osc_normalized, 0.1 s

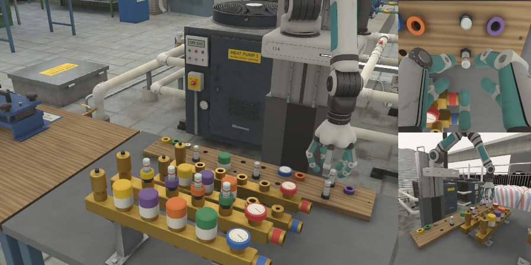R 518 251 119, 0 0 -100, 80 60 0, 51, tips 0 -33 147, 32 -10 147, 20 27 147, -20 27 147, -32 -10 147. Base. Camera 1520 390 712, -78 -43 -45, -49 87 0

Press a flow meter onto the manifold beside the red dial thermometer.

[0.000, 0.000, 0.000, 0.000, 0.000, 0.000, 0.35, 0.000, 0.000, 0.000, 0.000, 0.000, 0.000, 0.000, 0.000, 0.000, 0.000, 0.000, 0.000, 0.000, 0.000, 0.000, 0.000, 0.000, 0.000]
